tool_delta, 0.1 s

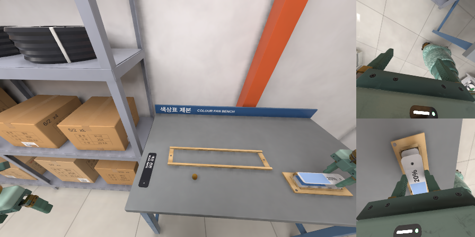R 650 505 228, 0 100 -1, -5 -1 -100, 45. L -463 447 97, 0 100 0, 98 0 20, 110. Base. Head -11 39. Camera 574, 0 63 78, 100 0 0

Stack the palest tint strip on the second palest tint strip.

R508498509500501499492 L500500500 B500500500
